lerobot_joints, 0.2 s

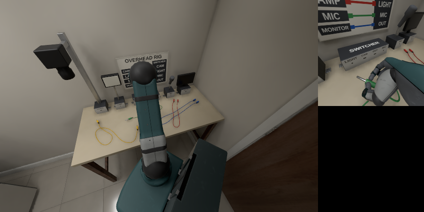R joints 47 31 127 -17 61, 439 -355 931, 57 16 -81, -5 -97 -22, 4, tips 20 31 108, 19 54 109, 7 45 63. Torso joints 677. Base. Head -59 47. Camera -19 104 1629, 36 -59 -73, -86 -52 0
{"j1.pos": 47.2, "j2.pos": 31.1, "j3.pos": 127.1, "j4.pos": -17.1, "j5.pos": 60.7, "grip.pos": 4, "thumb_x.pos": 19.6, "thumb_y.pos": 30.8, "thumb_z.pos": 108.0, "index_x.pos": 19.3, "index_y.pos": 53.9, "index_z.pos": 109.2, "middle_x.pos": 6.6, "middle_y.pos": 45.5, "middle_z.pos": 62.6, "t1.pos": 677.0, "forward.pos": 0.0, "left.pos": 0.0, "turn_left.pos": 0.0, "pan.pos": -58.8, "tilt.pos": 46.6}

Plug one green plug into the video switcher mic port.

{"j1.pos": 52.1, "j2.pos": 30.6, "j3.pos": 125.8, "j4.pos": -12.7, "j5.pos": 64.8, "grip.pos": 0, "thumb_x.pos": 18.6, "thumb_y.pos": 44.7, "thumb_z.pos": 98.0, "index_x.pos": 22.8, "index_y.pos": 34.3, "index_z.pos": 94.2, "middle_x.pos": 6.6, "middle_y.pos": 45.5, "middle_z.pos": 62.7, "t1.pos": 677.0, "forward.pos": 0.0, "left.pos": 0.0, "turn_left.pos": 0.0, "pan.pos": -58.8, "tilt.pos": 46.6}
